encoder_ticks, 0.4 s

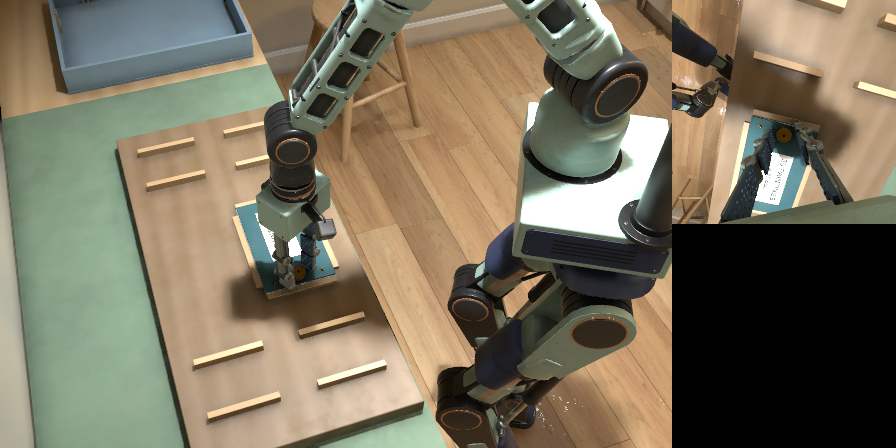R joints -35 34 -9 115 10 31 48, 419 202 59, 0 0 -100, 49 87 0, 36. Torso joints 388. Camera 204 962 1052, 13 -65 -75, -98 -20 0
1649,2439,1944,3358,2159,2404,2597,36,388

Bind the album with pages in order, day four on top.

1772,2437,2089,3355,2006,2405,2156,36,388
